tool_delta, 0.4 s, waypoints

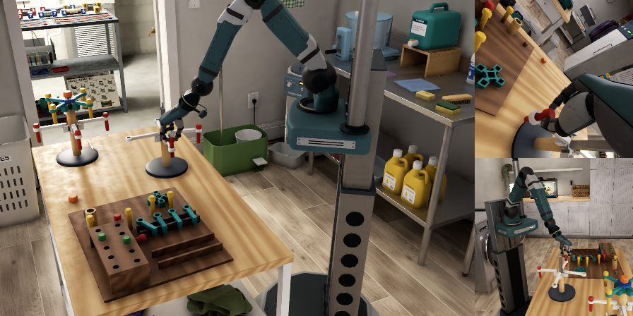R -237 783 1679, -4 98 21, -98 -1 -18, 8, tips 15 32 124, 16 65 125, 7 45 63. Base. Camera 978, 0 46 89, 100 0 0

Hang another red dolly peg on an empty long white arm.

R505500522501500500492t501507498i501494499m500500500 B500500500
